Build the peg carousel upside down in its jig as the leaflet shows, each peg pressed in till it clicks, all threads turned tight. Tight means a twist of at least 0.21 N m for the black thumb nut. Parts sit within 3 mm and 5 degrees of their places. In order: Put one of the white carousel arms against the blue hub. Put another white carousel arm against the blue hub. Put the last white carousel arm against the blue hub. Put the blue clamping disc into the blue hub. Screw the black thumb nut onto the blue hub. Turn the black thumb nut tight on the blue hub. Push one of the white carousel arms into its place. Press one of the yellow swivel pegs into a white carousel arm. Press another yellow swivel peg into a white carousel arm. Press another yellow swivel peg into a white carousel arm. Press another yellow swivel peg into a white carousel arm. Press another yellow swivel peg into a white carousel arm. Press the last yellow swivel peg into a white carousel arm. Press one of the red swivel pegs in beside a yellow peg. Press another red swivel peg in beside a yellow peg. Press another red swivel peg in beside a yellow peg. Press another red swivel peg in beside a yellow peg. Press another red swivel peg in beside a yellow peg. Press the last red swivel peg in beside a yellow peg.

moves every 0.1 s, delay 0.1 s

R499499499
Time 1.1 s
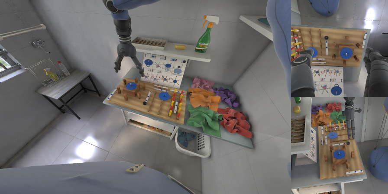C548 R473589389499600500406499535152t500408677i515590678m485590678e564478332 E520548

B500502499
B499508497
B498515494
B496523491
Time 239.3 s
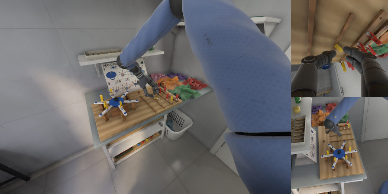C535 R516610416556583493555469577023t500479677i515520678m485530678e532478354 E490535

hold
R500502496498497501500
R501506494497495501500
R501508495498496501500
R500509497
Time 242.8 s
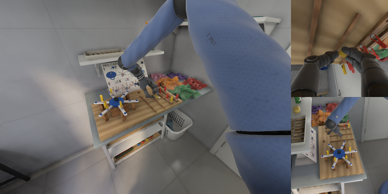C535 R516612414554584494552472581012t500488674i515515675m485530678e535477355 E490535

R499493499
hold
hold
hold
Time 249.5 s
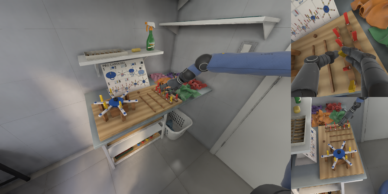C535 R537605421458575550591537520012t500488674i515515675m485530678e664522321 E490535

R499502499
R499502499
hold
R499498499
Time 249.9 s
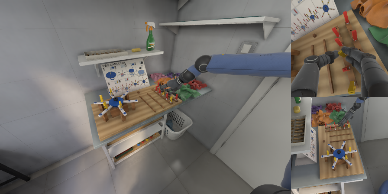C535 R537606421458575550590537520012t500488674i515515675m485530678e664522321 E490535

R500498499
hold
hold
hold
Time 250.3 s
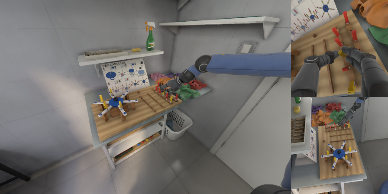C535 R537606421458575550590537520012t500488674i515515675m485530678e664522321 E490535

hold
Rt500491500i500506499
Rt500493498
Rt500493498
Rt500490500i500508500
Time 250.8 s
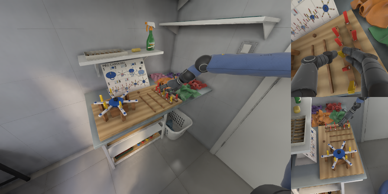C535 R537606421458575550591537520020t500482673i515518674m485530678e664522321 E490535

Rt500491503i500511502
Ri500510503
Rt500497503i500506503
Ri500503502
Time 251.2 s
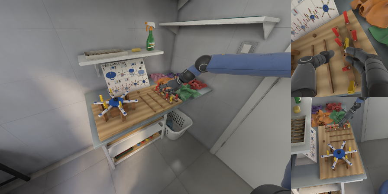C535 R537606421458575550591537520034t500473675i515529676m485530678e664522321 E490535

hold
hold
hold
R499496499t500495500
R499492499
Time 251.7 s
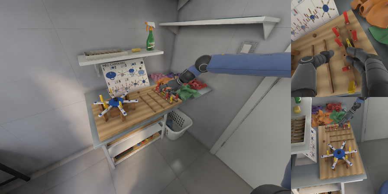C535 R537606421458576550591537520035t500472676i515531678m485530678e664522321 E490535

R499487499t500496500
R499484499
R499482499497500497500
R499481500493500494500
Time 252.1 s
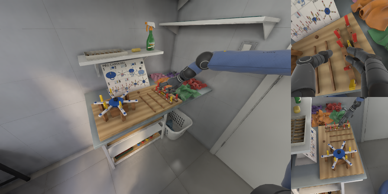C535 R537601421459577549591537520040t500468676i515531678m485530678e663520321 E490535

R497478501488500490500
R497478501484500486500
R497480501481500483500
R497486501480500482500
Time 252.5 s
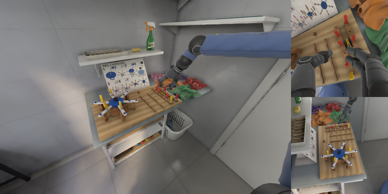C535 R537594421470589535595527515040t500468676i515531678m485530678e653508328 E490535

R497491502480500481500
R497495502480500482500
R497498500484501485500
R497498499489501489500e452480519
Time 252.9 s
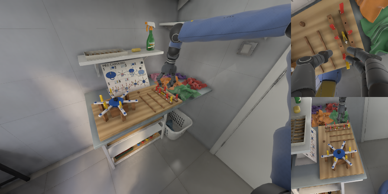C535 R537591421492599508599507510040t500468676i515531678m485530678e628492341 E490535

R499498499494500494500
R499497499
hold
R499499499500500499500
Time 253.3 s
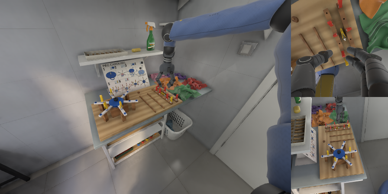C535 R537591421499600500600501510040t500468676i515531678m485530678e616487346 E490535

hold
hold
R499493499500501500500t500501500i500499500m500498500e496495498
R499487499500504500500t500510500i500491500m500490500e493487495
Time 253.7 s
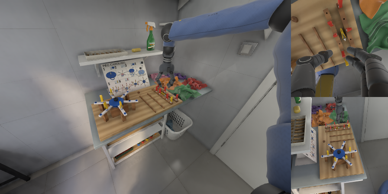C535 R537591421500600500600500509040t500468676i515531678m485530678e615486346 E490535

R498486499500511499500t500512500i500489500m500488500e491486495
R498490499500519499500t500511500i500489500m500489500e492493500
R498499500499528499500t500505500i500495500m500494500e495504505
R498504501499534499500t500501500i500499500m500499500e496507507
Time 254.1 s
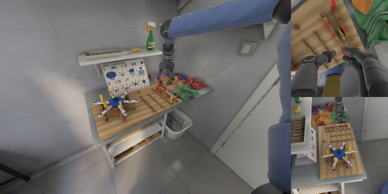C535 R537587421501600500599499489018t500479677i515521678m485519678e612481344 E490535

R498508501500537498500t500504499i500498499m500497499e490500505
R497507500500538497500t500501500i500498500m500499500e490500505
R496506499500537498500t500502499m500497499e494507508
R497507500500536498500t500504498i500496499m500496498
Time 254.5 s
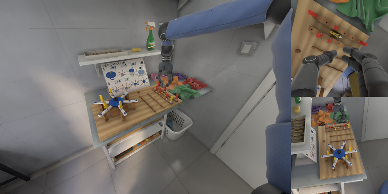C535 R536590422503600498579496439013t500482676i515519678m485517678e608481346 E490535

R498507500501534498500t500499500i500499500m500501500e494505507
R498507500501531497500e490499504
R498505499501527498500i500501501e492500504
R497504499500522498500t500499501
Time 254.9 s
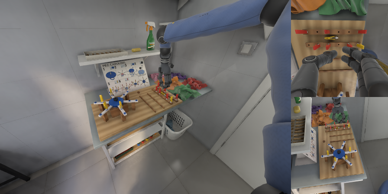C535 R535594422504600496542495409012t500482676i515517678m485517678e606482348 E490535

R499507499500517499500
R499510500500513499500
R499509499501508499500
R498506499501504500500
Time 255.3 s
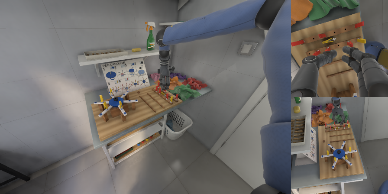C535 R535598423505600495519494402014t500481677i515518678m485517678e605485350 E490535

hold
hold
R499499499
hold
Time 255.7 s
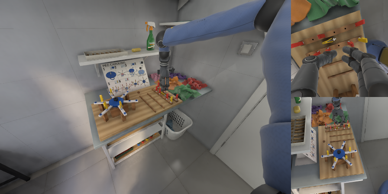C535 R535599423505600496517495402014t500481677i515518678m485517678e606486351 E490535

hold
hold
R499494498500503500500t500491500i500508500m500509500
R498490498501508500500t500483500i500517500m500517500
R495489499501516501500t500476500i500524500m500524500
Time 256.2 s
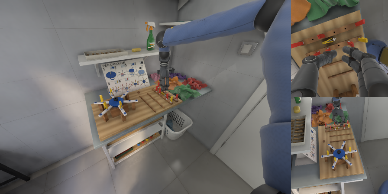C535 R535599422505600495516495401016t500480677i515519678m485519678e606486351 E490535

R494492499501523502500t500473500i500527500m500527500
R492494499501531502500t500472500i500528500m500528500e503499498
R491495499501537502500t500472500i500529500m500529500e502497497
R489494498501540503500t500474500i500529500m500528500e506504499
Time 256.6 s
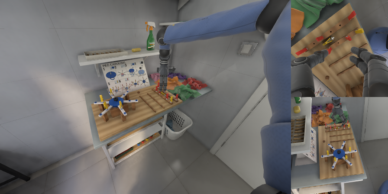C535 R533596422501600496484496401075t500450677i515548679m485548678e608487350 E490535

R491497498501541503500t500473499i500528499m500523500e512514502
R491499499500540503500t500478500i500524499m500518500e513517504
R490503499499540504500t500487500m500512500e512519506
R491509499498537504500t500495501m500511500e512521506
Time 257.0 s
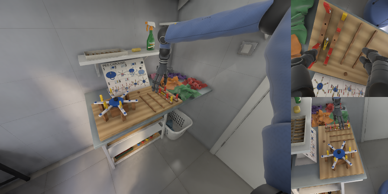C535 R529595422495600498432495427141t500417677i515582678m485578679e611489350 E490535

R492516498498534504500t500495499e512524507
R492519498498529503500t500496499
R493520498498526503500t500498499
R494517498498521502500
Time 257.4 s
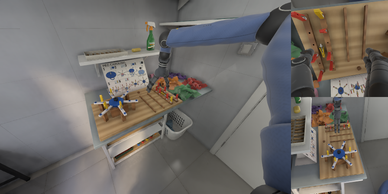C535 R525601422490599499405490470152t500409677i515590678m485590678e615498352 E490535

R496514499499516502500
R497509499499511502500
R498505499500507501500
hold
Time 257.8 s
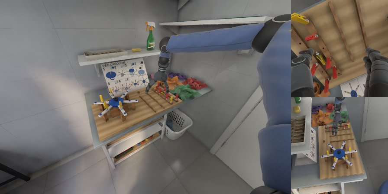C535 R523608422487599499401487495152t500409676i515590678m485589679e618505354 E490535

hold
hold
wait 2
R499500499
R499501499
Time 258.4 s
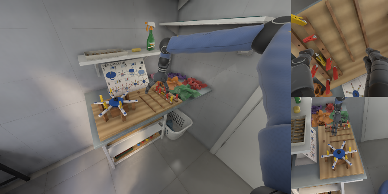C535 R523609422486599500401486497152t500409676i515590678m485589679e618505354 E490535

R499503499
R500503498
R500504498
R500503499
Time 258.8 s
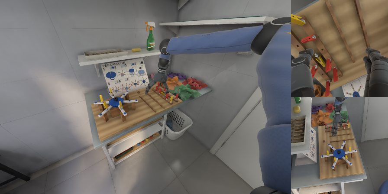C535 R523610422486599500401486497152t500409676i515590678m485589679e618506355 E490535

R499503499e499502501
R499503499e499501501
R499503499
R500504499
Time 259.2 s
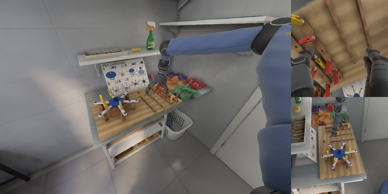C535 R523612422486599500401486497152t500409676i515590678m485589679e618506355 E490535

R500504499
R500504499
R499502499
hold
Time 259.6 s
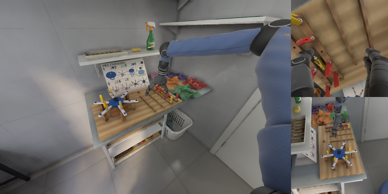C535 R523614422486599500401486497152t500409676i515590678m485589679e618508355 E490535

hold
R498498501
R497498503
R495499506
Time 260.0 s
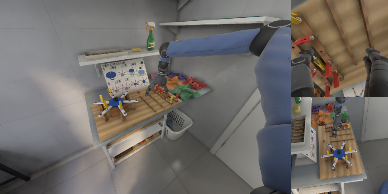C535 R523615423486599500401486497152t500409676i515590678m485589679e618508356 E490535

R493499509
R492499510
R492499510
R493498510
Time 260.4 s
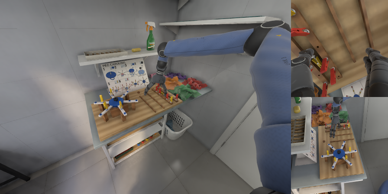C535 R521615427486599500401486497152t500409676i515590678m485589679e615508358 E490535

R492498511
R492498511
R492498510e487500506
R492498510e487500506
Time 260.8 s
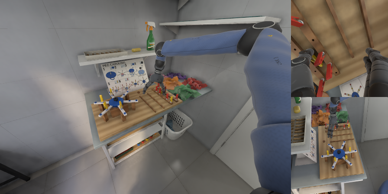C535 R518615432486599500401486497152t500409676i515590678m485589679e610508360 E490535

R492498510e487502506
R492499511e488503506
R492499511
R492498511
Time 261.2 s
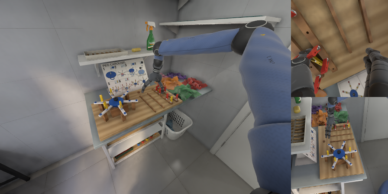C535 R514615437486599500401486497152t500409676i515590678m485589679e604508362 E490535

R493499510
R492498510
R492498510
R492498510
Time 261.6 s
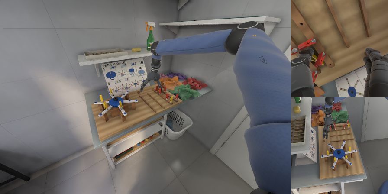C535 R512615442486599499401486497152t500409676i515590678m485589679e599508364 E490535

R492499511
R492499510
R493498510
R492498510
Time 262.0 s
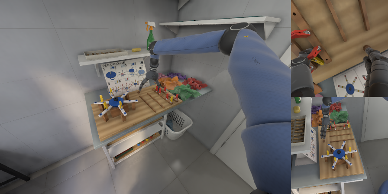C535 R509615446486599500401486497152t500409676i515590678m485589679e594509366 E490535

R492498511
R492499510
R493499510e484502505
R494499508
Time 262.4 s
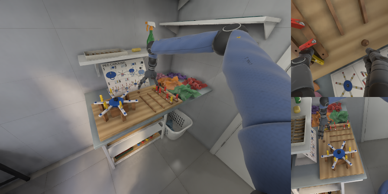C535 R506615451486599499401486497152t500409676i515590678m485589679e588510368 E490535

R495498507
R496498504
R497498502
R498498501
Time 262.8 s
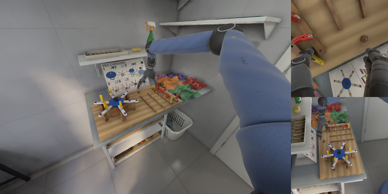C535 R504615454486599500401486497152t500409676i515590678m485589679e584510369 E490535

hold
hold
hold
R500495497
R501489496
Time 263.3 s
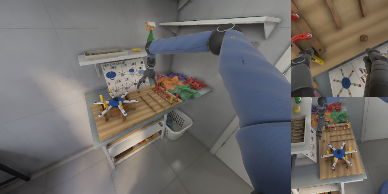C535 R504615454486599500401486497152t500409676i515590678m485589679e583510369 E490535

R501479497
R500472498
R499469499
R499470499e491486496
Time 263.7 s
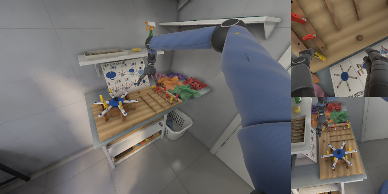C535 R504606454486599500401486497152t500409676i515590678m485589679e584506368 E490535

R499473499
R499479499
R499485499
R499491499
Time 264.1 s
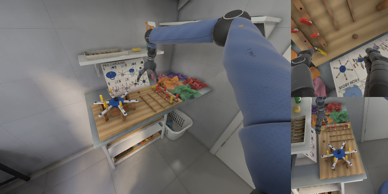C535 R504596454486599500401486497152t500409676i515590678m485589679e583500366 E490535

R499495499
hold
R499498498
hold
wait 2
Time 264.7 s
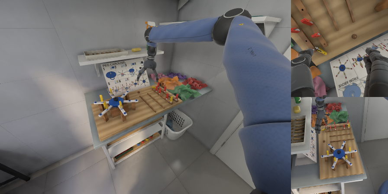C535 R504595454486599500401486497152t500408676i515591678m485590678e582499365 E490535

hold
Rt500499500
Ri500501500m500501499
hold
hold
Rm500501500
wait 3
R500493499500499500500t500509500i500491500m500491500e495497500
R501488500500497500500t500513500i500487500m500488500e492491498
R507487503499487501500t500512500i500488500m500489500e487491499
R514493507497476501500t500509500i500489500m500489500e479495501
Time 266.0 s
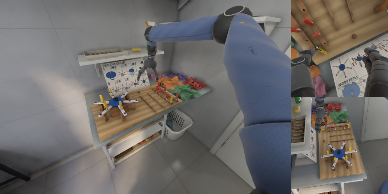C535 R504593454486599500401486495144t500416677i515583678m485583679e581497364 E490535

R520504511496469502500t500507500i500488500m500489500e473502505
R520515512497466503500t500506500i500488500m500489500e470507508
R521524512497466505500t500506500i500489500m500489500e470513510
R520528511497466505500t500506500i500488500m500489500
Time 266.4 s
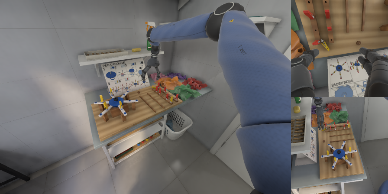C535 R512594458485598489412482457120t500426677i515568678m485570678e573495365 E490535

R518529509498471505500t500507500i500488500m500489500
R513527506499477505500t500508500i500488500m500489500
R510523504501485504500t500508500i500488500m500489500e495522510
R506519502502491503500t500509500i500488495m500489499e502522509
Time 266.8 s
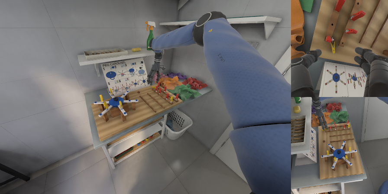C535 R520606462484596479440473425099t500434677i515555678m485557678e563501369 E490535

R503513500502495502500t500509500i500488490m500488494e503519508
R500507498t500509499i500487483m500488488e500515506
R499502498t500509499i500489486m500487483
Rt500510495i500490491m500489487
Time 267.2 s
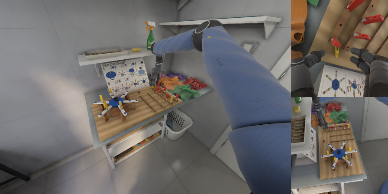C535 R521613463483596479448473419073t500445677i515539669m485542673e565507371 E490535

Rt500512489i500490497m500490493
Rt500512486i500494500m500490498
Rt500513486i500495500m500494499
Rt500510492i500496500m500495500
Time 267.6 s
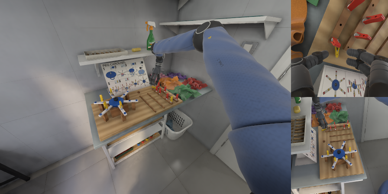C535 R521613463483596479448473419046t500459667i515527660m485529660e566507371 E490535

Rt500508496i500496500m500496500
Rt500506499
Rt500505500
Rm500500499
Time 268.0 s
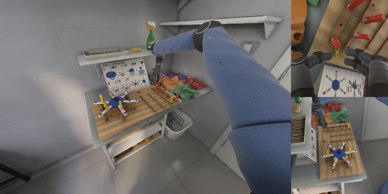C535 R521613463483596479448473419030t500470658i515523660m485523660e566507371 E490535

Rt500504499i500499499m500499499
Rt500503500i500500499m500500501
R499499499t500501499i500499499m500499500
R499502499500501500500t500501501i500501501m500500501
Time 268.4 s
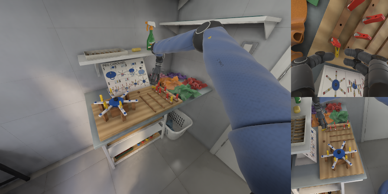C535 R521613463483596479448473419024t500475658i515522659m485522660e566507371 E490535

R499505499
R500508498500501499500
R500509498
R499509498
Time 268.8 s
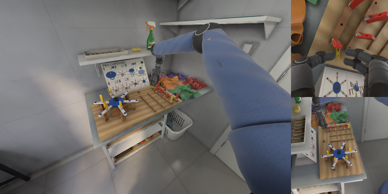C535 R521616463483596479446473420024t500476659i515523660m485522660e566509372 E490535

R499507499
R499503499
hold
hold
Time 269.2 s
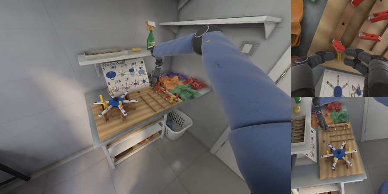C535 R521619463483596479446473420024t500476659i515523660m485522660e566511372 E490535

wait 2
R500499499
R500501498
R499502498
R499501498
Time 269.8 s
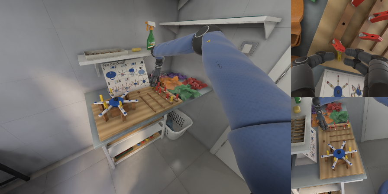C535 R521619463483596479446473420024t500476659i515523660m485522660e567511372 E490535

R499501499
R500501499
hold
R499498498
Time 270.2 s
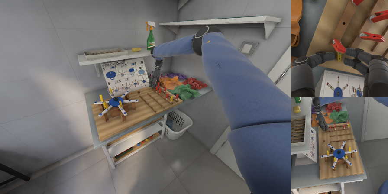C535 R521620463483596479446473420024t500476659i515523660m485522660e567511373 E490535

R499498498
hold
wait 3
Rt500504500i500495500m500495500
Rt500505500
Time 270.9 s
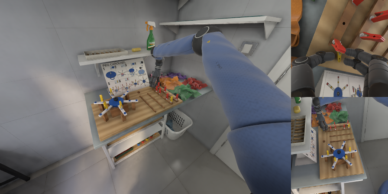C535 R521620463483596479446473420024t500476659i515523660m485522660e567511373 E490535

Ri500494500m500495500
Rt500504500i500494500m500494500
Rt500503500i500494500m500495500
Rt500503500i500494500m500494500
